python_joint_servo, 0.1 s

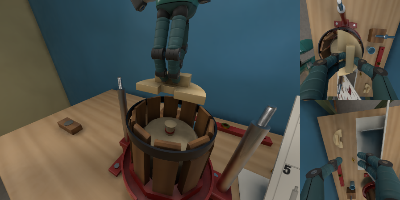R joints 85 121 -87 114 -75 75 43, 297 -523 284, 3 -2 -100, -84 55 -3, 36, tips 0 -27 145, 12 26 146, -12 26 146. L joints 99 28 -68 94 -88 94 57, 411 -45 293, 3 -2 -100, 87 -48 4, 13, tips 0 15 145, 12 -15 146, -12 -16 146. Torso joints 482. Base. Head 0 28. Camera 199 0 345, 88 0 -47, 0 -100 0
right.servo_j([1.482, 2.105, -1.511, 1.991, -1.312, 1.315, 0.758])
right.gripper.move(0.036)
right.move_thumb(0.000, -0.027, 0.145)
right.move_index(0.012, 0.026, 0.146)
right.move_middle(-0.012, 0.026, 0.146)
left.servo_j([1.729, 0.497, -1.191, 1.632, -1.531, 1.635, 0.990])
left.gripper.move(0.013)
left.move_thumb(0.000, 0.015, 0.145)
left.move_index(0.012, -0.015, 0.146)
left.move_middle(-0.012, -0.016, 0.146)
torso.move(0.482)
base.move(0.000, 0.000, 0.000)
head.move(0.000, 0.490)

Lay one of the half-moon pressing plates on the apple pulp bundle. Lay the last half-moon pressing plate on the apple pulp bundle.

right.servo_j([1.405, 1.996, -1.574, 1.889, -1.344, 1.182, 0.724])
right.move_middle(-0.012, 0.027, 0.146)
left.servo_j([1.694, 0.508, -1.214, 1.644, -1.564, 1.608, 0.988])
left.gripper.move(0.000)
left.move_thumb(0.000, -0.012, 0.131)
left.move_index(0.012, 0.011, 0.133)
left.move_middle(-0.012, 0.010, 0.133)
